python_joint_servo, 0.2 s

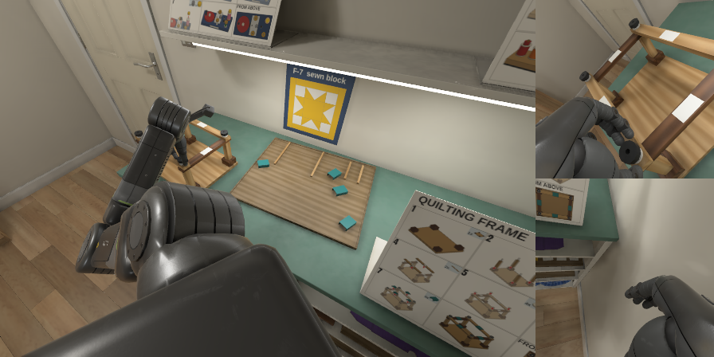R joints 119 101 -112 137 -105 82 -133, 277 -376 204, -25 4 -97, 95 -16 -26, 96, tips 15 -12 123, 21 106 124, 4 106 125, -13 107 122, -28 104 102. L joints -40 31 80 123 23 -108 52, 30 661 173, 0 0 -100, 21 -98 0, 32, tips 15 -23 125, 24 -71 126, 6 -70 125, -10 -40 66, -21 -39 59. Torso joints 365. Base. Head 62 46. Camera 27 71 619, 33 62 -72, 88 -47 0
right.servo_j([2.069, 1.764, -1.958, 2.393, -1.840, 1.439, -2.324])
right.gripper.move(0.096)
right.move_thumb(0.015, -0.012, 0.123)
right.move_index(0.021, 0.106, 0.124)
right.move_middle(0.004, 0.106, 0.125)
right.move_ring(-0.013, 0.107, 0.122)
right.move_little(-0.028, 0.104, 0.102)
left.servo_j([-0.692, 0.535, 1.402, 2.151, 0.408, -1.883, 0.913])
left.gripper.move(0.032)
left.move_thumb(0.015, -0.023, 0.125)
left.move_index(0.024, -0.071, 0.126)
left.move_middle(0.006, -0.070, 0.125)
left.move_ring(-0.010, -0.040, 0.066)
left.move_little(-0.021, -0.039, 0.059)
torso.move(0.365)
base.move(0.000, 0.000, 0.000)
head.move(1.082, 0.800)

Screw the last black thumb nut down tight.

right.servo_j([2.069, 1.763, -1.959, 2.393, -1.840, 1.438, -2.324])
left.servo_j([-0.693, 0.536, 1.403, 2.146, 0.413, -1.879, 0.906])
left.move_thumb(0.016, -0.023, 0.125)
